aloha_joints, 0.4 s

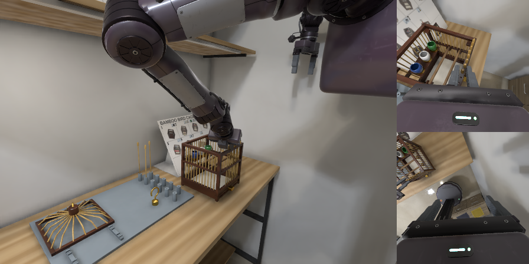R joints -17 139 23 111 -68 42 138, 439 -313 528, 0 0 -100, 0 -100 0, 110. L joints 64 54 -110 111 -3 -17 67, 464 56 225, 47 -60 -65, -79 -61 -1, 16. Torso joints 945. Base. Camera -111 544 487, 83 -50 -27, -51 -86 4
[1.116, 0.949, -1.915, 1.938, -0.046, -0.291, 1.161, 0.15, -0.298, 2.422, 0.408, 1.941, -1.186, 0.725, 2.401, 1.00, 0.945, 0.000, 0.000, 0.000]

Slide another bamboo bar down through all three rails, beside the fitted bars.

[1.142, 1.010, -1.899, 2.001, -0.081, -0.304, 1.180, 0.24, -0.296, 2.422, 0.408, 1.943, -1.187, 0.725, 2.402, 1.00, 0.945, 0.000, 0.000, 0.000]
